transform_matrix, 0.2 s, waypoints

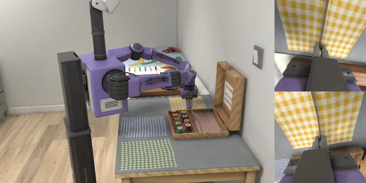R 578 48 13, 0 0 -100, 94 -35 0, 8. L 644 225 13, 0 0 -100, -94 35 0, 10. Base. Camera -271 -1486 762, 30 89 -34, 94 -34 -5
right matrix: 0.347 0.938 0.004 0.578 0.938 -0.347 0.004 0.048 0.005 0.002 -1.000 0.013; gripper: 0.008
left matrix: -0.350 -0.937 0.004 0.644 -0.937 0.350 0.001 0.225 -0.002 -0.003 -1.000 0.013; gripper: 0.010
base: 0.000 0.000 0.000

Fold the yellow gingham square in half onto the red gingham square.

right matrix: 0.351 0.936 -0.002 0.580 0.936 -0.351 -0.004 0.047 -0.005 0.000 -1.000 0.009; gripper: 0.005
left matrix: -0.351 -0.936 0.000 0.647 -0.936 0.351 -0.004 0.225 0.004 -0.001 -1.000 0.008; gripper: 0.002
